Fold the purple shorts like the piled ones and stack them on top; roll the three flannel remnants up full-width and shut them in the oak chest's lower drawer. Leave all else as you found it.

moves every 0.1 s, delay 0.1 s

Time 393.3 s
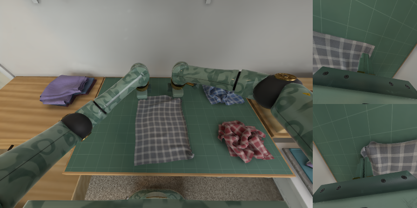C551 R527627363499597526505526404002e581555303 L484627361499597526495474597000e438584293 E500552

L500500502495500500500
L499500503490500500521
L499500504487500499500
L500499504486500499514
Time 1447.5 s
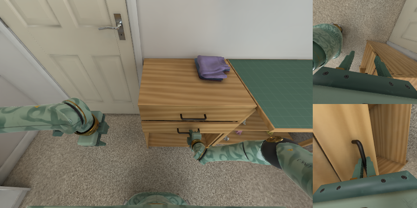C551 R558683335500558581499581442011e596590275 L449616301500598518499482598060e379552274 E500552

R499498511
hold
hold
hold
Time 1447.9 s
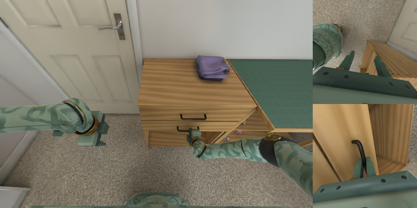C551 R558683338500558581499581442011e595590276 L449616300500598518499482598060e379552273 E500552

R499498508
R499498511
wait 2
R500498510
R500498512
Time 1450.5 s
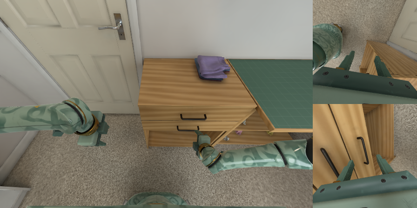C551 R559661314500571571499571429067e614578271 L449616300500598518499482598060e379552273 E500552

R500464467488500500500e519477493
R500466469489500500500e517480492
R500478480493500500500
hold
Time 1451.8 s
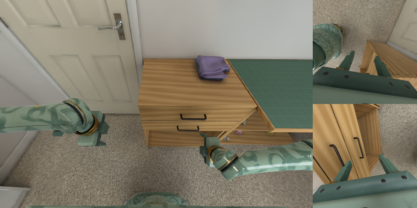C551 R559646301501582558499558418080e623567267 L449616300500598518499482598060e379552273 E500552

done
